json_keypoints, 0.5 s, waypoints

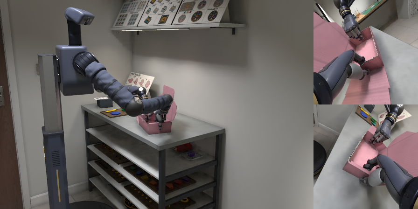R 509 -144 894, 1 1 -100, 12 99 1, 14, tips 15 31 125, 24 59 125, 6 60 125, -10 40 64, -21 39 59. L 514 80 882, -7 -17 -98, -11 98 -16, 0, tips 14 -41 124, 25 -53 125, 6 -54 126, -10 -44 56, -22 -41 50. Base. Camera -213 -1735 1457, 40 89 -23, 91 -41 0
{"right": {"points": [508.1, -144.4, 1013.9, 506.8, -160.3, 893.8, 510.8, -127.0, 894.0], "thumb": [14.7, 30.9, 124.8], "index": [24.1, 58.8, 125.1], "middle": [6.0, 60.0, 125.3], "ring": [-10.0, 40.4, 64.0], "little": [-21.2, 38.7, 59.4]}, "left": {"points": [522.8, 99.8, 999.9, 513.0, 89.7, 880.3, 515.2, 70.1, 883.5], "thumb": [14.1, -41.3, 123.7], "index": [24.5, -53.1, 125.5], "middle": [6.2, -54.4, 125.7], "ring": [-9.9, -43.5, 55.7], "little": [-21.7, -41.4, 50.0]}, "base": [0.0, 0.0, 0.000]}

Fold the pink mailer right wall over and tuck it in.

{"right": {"points": [507.5, -148.8, 999.5, 506.5, -156.7, 879.4, 508.9, -136.9, 879.7], "thumb": [14.8, 31.8, 124.8], "index": [24.2, 50.4, 125.5], "middle": [6.0, 50.7, 125.4], "ring": [-10.0, 40.2, 66.6], "little": [-20.7, 38.7, 59.9]}, "left": {"points": [536.7, 98.8, 990.4, 513.2, 90.4, 872.5, 515.8, 70.3, 875.2], "thumb": [18.1, -59.9, 115.9], "index": [21.5, -42.1, 120.5], "middle": [5.4, -44.3, 120.7], "ring": [-10.1, -42.8, 55.3], "little": [-21.2, -41.0, 50.8]}}
